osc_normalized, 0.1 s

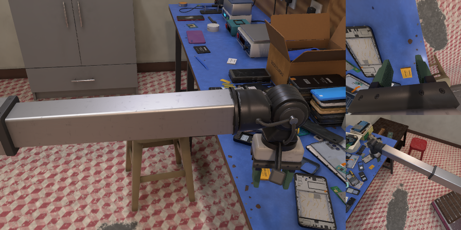R 953 855 57, 0 -1 -100, -83 -56 0, 52. Camera 1132 285 583, -52 66 -54, 78 62 0

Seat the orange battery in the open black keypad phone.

[-0.023, 0.040, -0.006, 0.000, 0.000, 0.000, -0.10]
